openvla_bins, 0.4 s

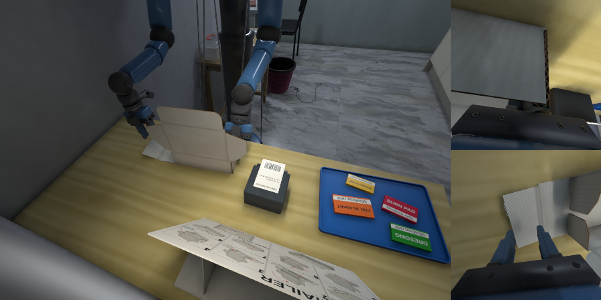R -302 -61 849, 22 72 65, 94 4 -35, 44. L 37 23 784, -11 97 21, 96 16 -24, 13. Base. Camera 635, -7 -66 -75

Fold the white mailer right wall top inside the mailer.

85 136 157 137 109 144 131 128 128 128 128 128 128 22 128 128 128
